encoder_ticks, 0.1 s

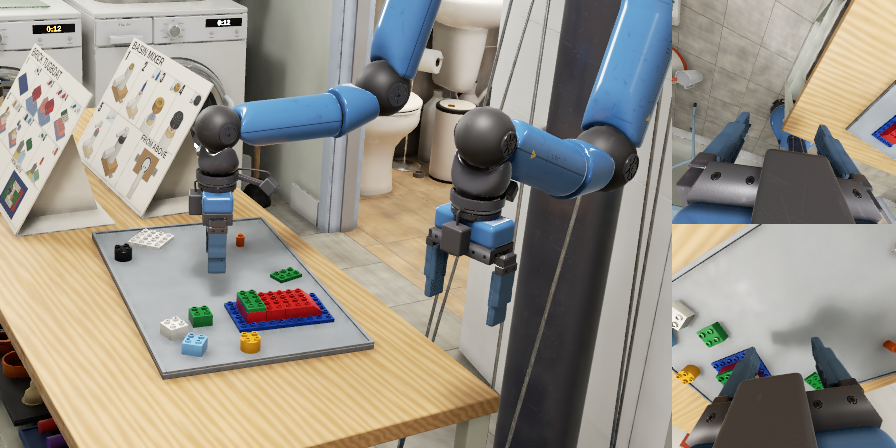R joints 12 9 80 0 -90 24, 484 -302 74, 0 1 -100, -59 -81 -1, 75. L joints 2 11 101 0 -113 -2, 495 229 207, 0 0 -100, 0 -100 0, 94. Torso joints 845. Base. Camera 1514 974 808, -67 -65 -38, -71 70 7
2187,2156,2958,2053,1029,2319,75,2070,2179,3201,2048,764,2026,94,845,0,0,2048

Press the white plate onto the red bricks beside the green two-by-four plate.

2273,2169,2938,2048,1038,2307,75,2069,2179,3201,2048,764,2026,94,845,0,0,2048
